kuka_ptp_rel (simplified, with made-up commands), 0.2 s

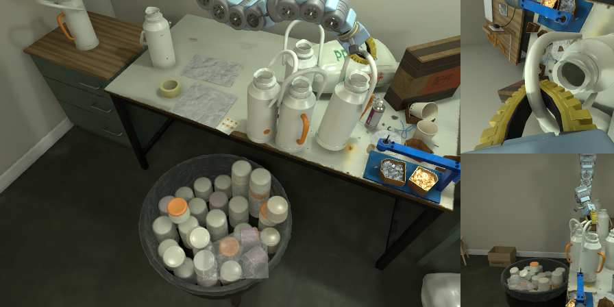R joints 6 14 1 20 22 -28 52, 862 24 440, 62 28 -73, -56 -49 -67, 0. Torso joints 484. Base. Camera 871 -989 1088, -30 54 -78, 89 45 -3

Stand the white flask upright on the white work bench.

PTP_REL {A1 0.15, A2 -0.09, A3 0.02, A4 -0.06, A5 0.17, A6 0.14, A7 -0.30}
GRIP(0.1)
